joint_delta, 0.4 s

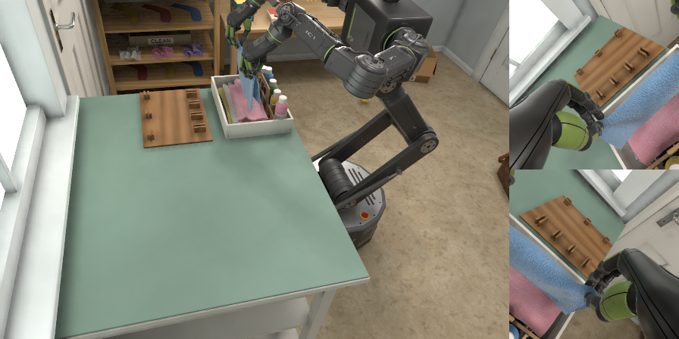R joints 92 36 -74 107 67 -88 58, 508 -99 1016, -5 0 -100, 98 18 -5, 2, tips 17 43 122, 23 60 125, 5 59 125, -10 43 56, -22 42 50. L joints 101 39 -85 108 72 -81 61, 505 107 1015, -5 0 -100, -98 17 5, 0, tips 17 -44 122, 23 -59 125, 5 -58 125, -10 -43 56, -22 -42 51. Torso joints 362. Base. Camera 816 1180 1682, -22 -68 -70, -97 24 7

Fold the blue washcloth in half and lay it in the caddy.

R492498504506538478510498t502521490i498488496m500488494r500500500l500500500 L495508506517540476505500t502480491i498514494m500511494r499500500l500500500 B500500500
